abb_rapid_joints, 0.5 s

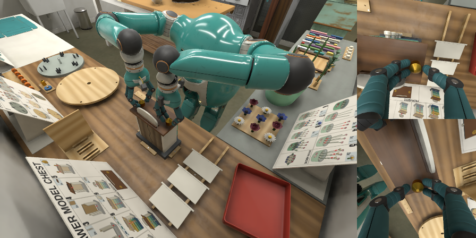R joints 108 39 -69 91 -79 97 -85, 450 -10 209, 1 1 -100, 95 -31 0, 25, tips 0 -22 146, 12 20 147, -12 20 147. L joints 113 62 -82 103 -71 88 160, 450 141 210, 0 0 -100, -8 100 0, 24, tips 0 21 145, 12 -21 147, -12 -20 146. Torso joints 468. Base. Camera 728 418 668, -50 -42 -76, -66 75 1
T_ROB_R: MoveAbsJ [108.3,38.8,-68.5,91.4,-78.9,96.7,-84.6], vmax, fine, tool0;
T_ROB_R: g_MoveTo 24.9;
T_ROB_R: Set_thumb [0.0,-21.6,145.7];
T_ROB_R: Set_index [11.5,20.4,147.1];
T_ROB_R: Set_middle [-11.5,20.4,147.2];
T_ROB_L: MoveAbsJ [113.4,61.6,-82.2,103.4,-70.8,88.3,159.7], vmax, fine, tool0;
T_ROB_L: g_MoveTo 24.5;
T_ROB_L: Set_thumb [0.0,21.1,145.4];
T_ROB_L: Set_index [11.5,-20.6,146.7];
T_ROB_L: Set_middle [-11.5,-20.2,146.4];
Set_torso [467.7];
Set_base [0.0,0.0,0.0];

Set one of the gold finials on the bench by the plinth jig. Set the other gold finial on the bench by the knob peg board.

T_ROB_R: MoveAbsJ [114.0,39.8,-72.7,89.3,-73.9,95.1,-24.3], vmax, fine, tool0;
T_ROB_R: g_MoveTo 25.2;
T_ROB_R: Set_thumb [0.0,-21.6,145.6];
T_ROB_R: Set_index [11.5,19.8,147.0];
T_ROB_R: Set_middle [-11.5,19.8,147.1];
T_ROB_L: MoveAbsJ [110.7,60.8,-74.4,101.3,-71.5,94.5,98.0], vmax, fine, tool0;
T_ROB_L: Set_thumb [0.0,20.8,145.3];
T_ROB_L: Set_index [11.5,-20.8,146.2];
T_ROB_L: Set_middle [-11.5,-20.1,146.3];
